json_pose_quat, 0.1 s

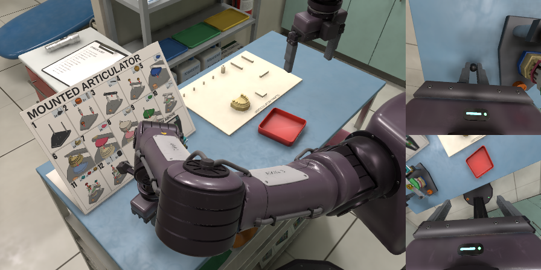R 373 48 325, 0 0 -100, 0 -100 0, 110. L 303 484 27, -1 0 -100, 43 -90 0, 15. Base. Camera -145 595 791, 62 -32 -72, -44 -90 1
{"right": {"position": [0.373, 0.048, 0.325], "rotation": [0.001, 1.000, 0.000, -0.001], "gripper": 0.110}, "left": {"position": [0.303, 0.484, 0.027], "rotation": [0.002, -0.975, -0.222, 0.003], "gripper": 0.015}, "base": [0.000, 0.000, 0.000]}

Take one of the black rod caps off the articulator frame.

{"left": {"position": [0.302, 0.484, 0.015], "rotation": [0.002, -0.975, -0.222, 0.002], "gripper": 0.000}}
